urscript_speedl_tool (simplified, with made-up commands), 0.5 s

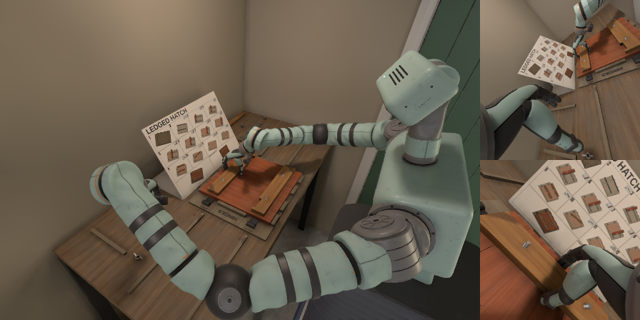R -20 667 817, -1 100 -2, -86 0 51, 58, tips 13 4 105, 17 75 105, 4 75 105. L -220 502 457, 0 100 1, 6 1 -100, 74, tips 12 4 104, 18 -82 105, 3 -83 105. Base. Camera 713, 1 60 80, 100 -1 0

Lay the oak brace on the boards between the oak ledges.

right: speedl(in_tool([-0.111, -0.018, -0.084, 0.00, 0.00, 0.07]), a=5)
right: rq_move(106)
right: set_thumb([0.000, 0.012, 0.000])
right: set_index([0.000, -0.012, 0.000])
right: set_middle([0.000, -0.013, 0.000])
left: speedl(in_tool([0.000, 0.000, 0.000, 0.00, 0.00, 0.00]), a=5)
left: rq_move(20)
left: set_thumb([0.000, 0.000, 0.000])
left: set_index([0.000, 0.000, 0.000])
left: set_middle([0.000, 0.000, 0.000])
set_base([0.000, 0.000, 0.000])
